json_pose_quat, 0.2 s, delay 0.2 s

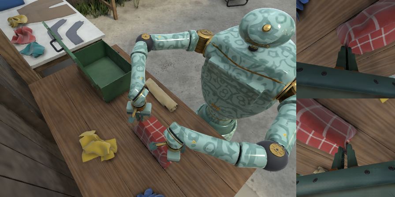R 569 -186 115, 1 -1 -100, 70 -71 1, 8. L 571 49 113, 0 1 -100, -71 -70 -1, 2. Base. Camera 789 175 863, -36 -47 -81, -78 63 -2
{"right": {"position": [0.569, -0.186, 0.115], "rotation": [0.005, 0.926, 0.378, 0.004], "gripper": 0.008}, "left": {"position": [0.571, 0.049, 0.113], "rotation": [0.007, -0.923, 0.385, 0.002], "gripper": 0.002}, "base": [0.000, 0.000, 0.000]}

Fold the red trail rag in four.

{"right": {"position": [0.529, -0.188, 0.080], "rotation": [0.007, 0.927, 0.376, 0.000], "gripper": 0.004}, "left": {"position": [0.532, 0.051, 0.077], "rotation": [0.010, -0.924, 0.382, 0.006], "gripper": 0.001}}
